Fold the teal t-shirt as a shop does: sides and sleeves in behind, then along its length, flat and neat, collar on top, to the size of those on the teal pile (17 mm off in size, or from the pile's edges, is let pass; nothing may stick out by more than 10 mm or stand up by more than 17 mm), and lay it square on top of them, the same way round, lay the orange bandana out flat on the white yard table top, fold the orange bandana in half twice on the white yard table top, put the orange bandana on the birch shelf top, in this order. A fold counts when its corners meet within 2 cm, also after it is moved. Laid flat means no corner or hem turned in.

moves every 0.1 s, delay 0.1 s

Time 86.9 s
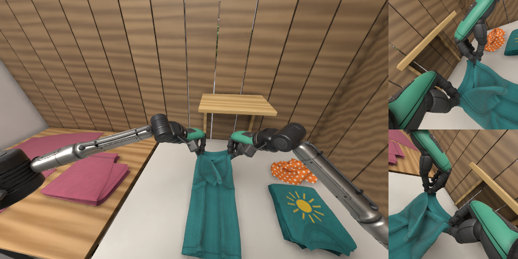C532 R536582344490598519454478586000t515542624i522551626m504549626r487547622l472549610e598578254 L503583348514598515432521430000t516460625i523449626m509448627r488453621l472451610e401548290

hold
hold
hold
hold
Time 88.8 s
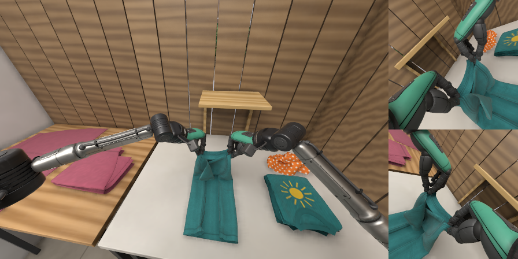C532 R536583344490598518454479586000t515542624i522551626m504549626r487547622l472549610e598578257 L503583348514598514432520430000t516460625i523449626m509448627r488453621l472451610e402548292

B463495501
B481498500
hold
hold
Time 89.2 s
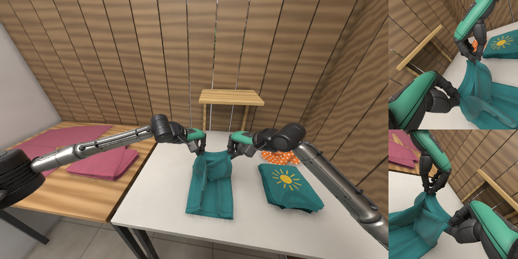C531 R536582344490598519454478586000t515542624i522551626m504549626r487547622l472549610e598578256 L503582348514598516432521430000t516460625i523449626m509448627r488453621l472451610e401549291

hold
hold
hold
hold
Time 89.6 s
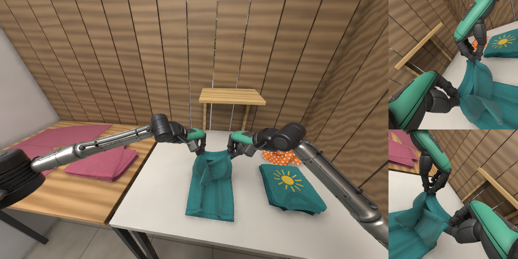C532 R536583344490598519454479586000t515542624i522551626m504549626r487547622l472549610e598578254 L503583348514598515432521430000t516460625i523449626m509448627r488453621l472451610e401548290

hold
hold
hold
hold
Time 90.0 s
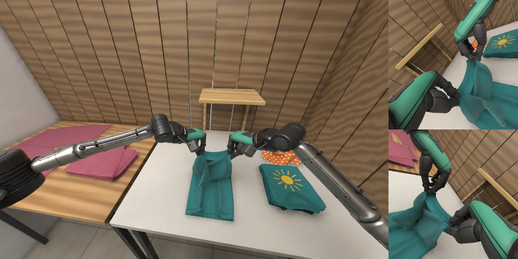C532 R536583344490598519454479586000t515542624i522551626m504549626r487547622l472549610e598578254 L503583348514598515432521430000t516460625i523449626m509448627r488453621l472451610e401548289

R501502496501500501500 L501502495501500499500
R503507494502500501500 L502505491502500498500
R505512490504500502500 L503510485503500497500
R506515488505500502500 L504512482504500496500
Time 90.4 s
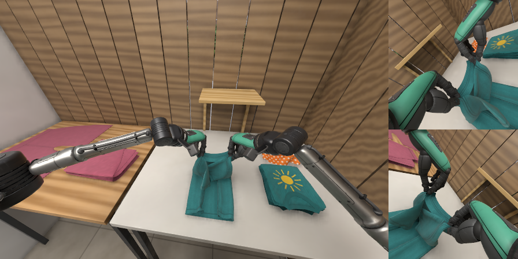C532 R537584342489597520455477586000t515542624i522551626m504549626r487547622l472549610e599579252 L504584346516597517432523430000t516460625i523449626m509448627r488453621l472451610e401549289

R506517486506500503500 L504513479504500496500
R505517485506500503500 L503513480505500495500
R504517485506500503500 L502514480505500495500
R503518485505500503500 L501515480504500495500
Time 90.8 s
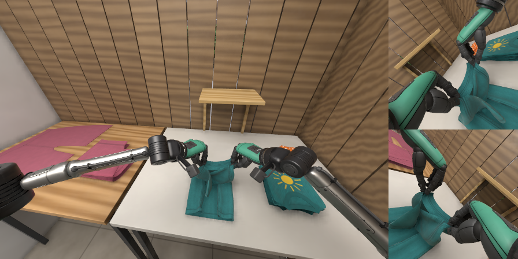C532 R539591337485595528456468584000t515542624i522551626m504549626r487547622l472549610e603582241 L505590338522595523434532432000t516460625i523449626m509448627r488453621l472451610e397553285

R502518485505500503500 L501516481504500496500
R501517485505500503500 L501516481504501496500
R501515487504501502500 L500514484504500496500
R501511490504501502500 L499511487503500497500
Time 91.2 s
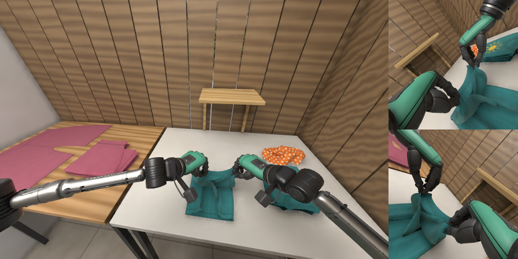C532 R539598331481592535457460581000t515542624i522551626m504549626r487547622l472549610e606583229 L506596331528592528436539434000t516459625i523449626m509448627r488453621l472451610e394559279

R500507494 L499506493
hold
L500500500
hold
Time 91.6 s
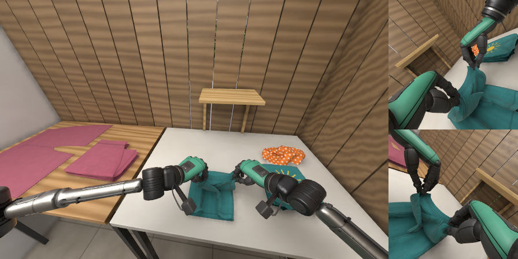C532 R539601330480591538458458580000t515542624i522551626m504549626r487547622l472549610e606584224 L506598329529591530437542435000t516459625i523449626m509448627r488453621l472451610e393561277

hold
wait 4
R498500497501500501500 L498501498501500499500
R495502494502500501500 L495502496502500498500
R491504491503500501500 L490505493503500498500
